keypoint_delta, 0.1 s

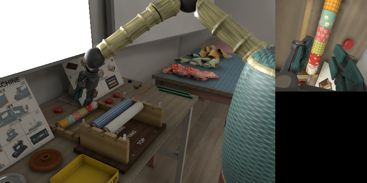R -236 535 1069, -30 94 17, -82 -34 46, 48. Base. Camera 1394, 2 41 91, 100 -4 0

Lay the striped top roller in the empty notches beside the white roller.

R500505501499499499499499499
